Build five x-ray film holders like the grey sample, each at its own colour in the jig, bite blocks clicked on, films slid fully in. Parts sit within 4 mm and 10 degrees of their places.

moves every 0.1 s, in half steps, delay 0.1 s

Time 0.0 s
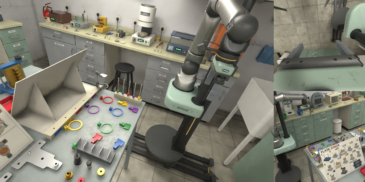C536 R575577366500600500532500595110e594508454

hold
R500494500
R500480500e500482500
R500464500e500464500
R500456500e500456500
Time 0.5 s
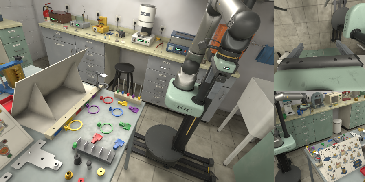C536 R575573366500600500532500595110e594507454

R500454500e500458500
R500458500e500460500
R500470500e500460500
R500488500
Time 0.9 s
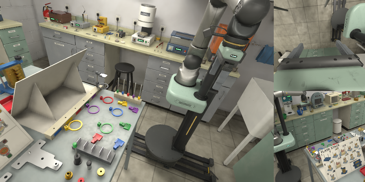C536 R575564366500600500532500595110e594498454

hold
hold
hold
hold
hold
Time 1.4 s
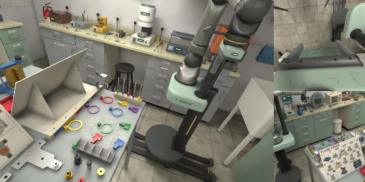C536 R575563366500600500532500595110e594495454

B506500500
B515500500
B526500500
B536500500
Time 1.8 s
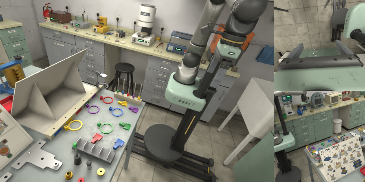C536 R572563367500600500532500595110e592495455

B545500500
B552500499
B558500499
B562500500
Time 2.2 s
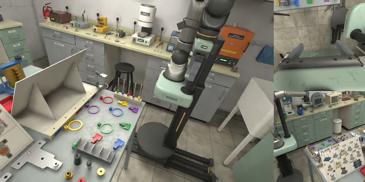C536 R551563374500600500532500595110e573495461

B565500500
B565500499
B564500499
B561500500
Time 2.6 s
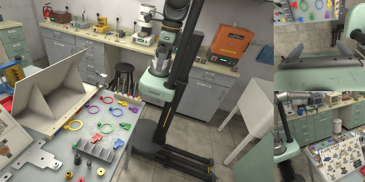C536 R524563383500600500532500595110e546495470

B557500500
B550500500
B542500500
B534500500
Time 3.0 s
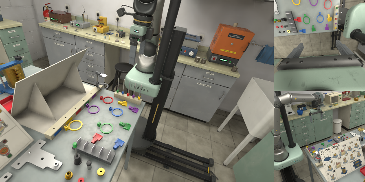C536 R500563391500600500532500595110e522495478

B524500499
B513500500
hold
hold
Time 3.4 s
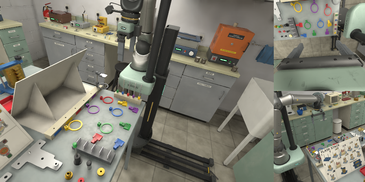C536 R492563394500600500532500595110e511495482

hold
hold
hold
hold
R502506513500500500460
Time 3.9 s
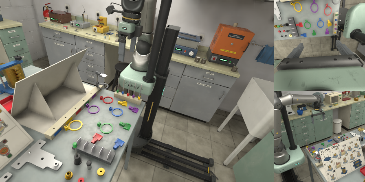C536 R492563393500600500532500595110e511495481

R506514529500500500460
R511530552500500500460
R515550567500500500460
R515572572500500500460
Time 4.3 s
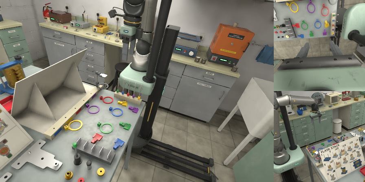C536 R494568402500600500532500595054e514494487

R515588567500500500479
R512596560
R512600556
R512602550
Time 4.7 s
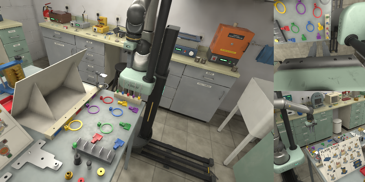C536 R497588416500600500532500595018e518492496

R511596545
R508580542500498500500
R508562536
R507540525
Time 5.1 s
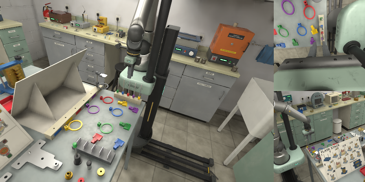C536 R499608426500600500531500595018e517492495

R503522516
R501510509
hold
hold
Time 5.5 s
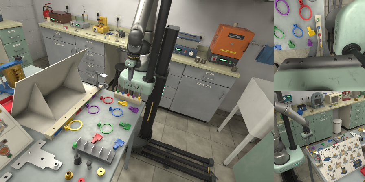C536 R500613429500600500531500595018e516492494

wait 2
R500510500
R501522498
R501530498
R500534500
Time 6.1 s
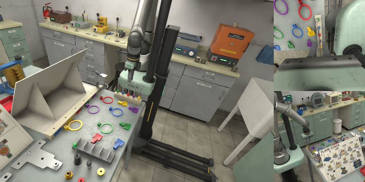C536 R500616429500600500531500595018e515493492

R500532500
R498524499
R500516500
R500508500
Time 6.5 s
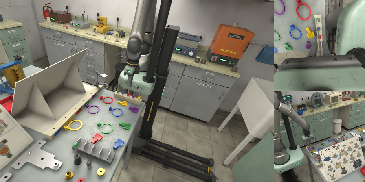C536 R500622429500600500531500595018e512494486

R500504500
hold
hold
R500500500500502500482
hold
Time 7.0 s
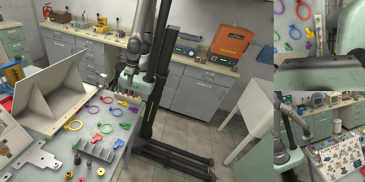C536 R500623429500600500531500595018e512494485

hold
hold
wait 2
R500484500
R500464500
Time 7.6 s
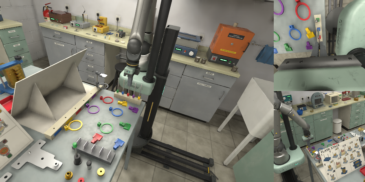C536 R500623429500600500532500595004e512494485

R499444497
R490432491
R469430471
R444436451
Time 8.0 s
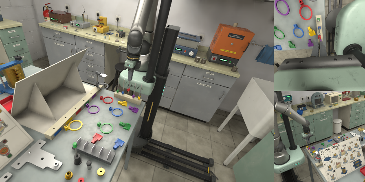C536 R499612428500600500532500595004e516492494

R421456431500500500500
R406480420
R396500417e446522418
R393512420
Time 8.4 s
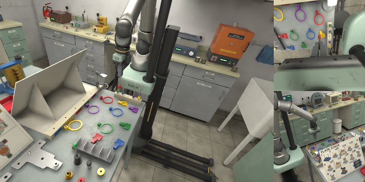C536 R483602414500600500532500595004e510494486

R393520427
R389528432
R389534440
R390536451
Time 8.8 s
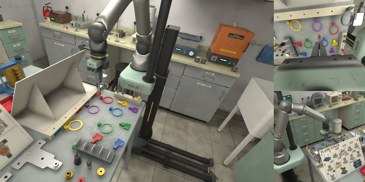C536 R459606398500600500532499595004e496502467

R399536468
R417532484
R442522497
R466512502
